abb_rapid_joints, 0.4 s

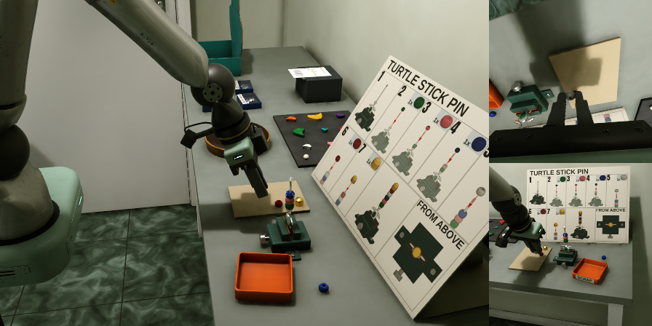R joints 15 14 5 121 -5 22 5, 527 -87 937, 38 -7 -92, 18 98 0, 15. Torso joints 467. Camera 375 -838 1436, 14 85 -50, 99 -16 0
MoveAbsJ [14.5,14.5,5.2,121.5,-4.6,21.7,4.6], vmax, fine, tool0;
g_MoveTo 14.9;
Set_torso [466.7];

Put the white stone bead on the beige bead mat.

MoveAbsJ [13.7,18.1,4.3,123.3,-5.5,16.3,5.2], vmax, fine, tool0;
g_MoveTo 12.9;
